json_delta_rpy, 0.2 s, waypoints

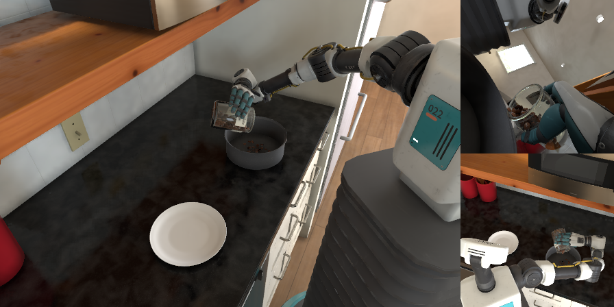R 268 -497 141, 62 62 -48, -11 67 73, 84, tips 17 -3 124, 20 100 126, 4 92 125, -13 92 122, -28 93 108. Camera 544 307 705, -23 -73 -64, -95 31 0

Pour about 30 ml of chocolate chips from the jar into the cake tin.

{"arm": {"position": {"x": -0.3, "y": -0.2, "z": 0.9}, "rotation": {"roll": -0.1, "pitch": -0.2, "yaw": 0.0}, "grip": 0.72, "thumb": {"thumb_x": 0.1, "thumb_y": 45.9, "thumb_z": -5.1}, "index": {"index_x": -0.1, "index_y": -21.0, "index_z": 2.7}, "middle": {"middle_x": 0.0, "middle_y": -11.7, "middle_z": -1.7}, "ring": {"ring_x": 0.0, "ring_y": -3.3, "ring_z": 0.1}, "little": {"little_x": 0.0, "little_y": 0.0, "little_z": 0.1}}}
